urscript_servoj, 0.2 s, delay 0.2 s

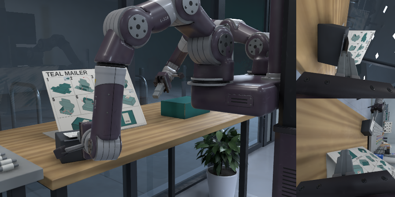R joints 9 64 5 70 -129 -78 129, 516 -88 917, -21 80 -56, -13 54 83, 0. L joints 79 52 48 73 -101 -84 -83, 335 446 869, 92 -36 -14, 13 -5 99, 0. Torso joints 705. Base. Camera -385 931 1102, 68 -72 -14, -73 -68 -1
servoj([0.1580, 1.1171, 0.0788, 1.2286, -2.2521, -1.3675, 2.2462]) # right
rq_move(255) # right
servoj([1.3727, 0.9073, 0.8351, 1.2742, -1.7621, -1.4593, -1.4460]) # left
rq_move(254) # left
set_torso([0.705])
set_base([0.000, 0.000, 0.0000])

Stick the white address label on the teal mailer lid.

servoj([0.1575, 1.1201, 0.0776, 1.2252, -2.2524, -1.3685, 2.2485]) # right
servoj([1.3069, 0.6511, 0.9174, 1.5042, -1.6915, -1.4417, -1.4990]) # left
rq_move(255) # left
set_base([0.000, 0.000, 0.0001])
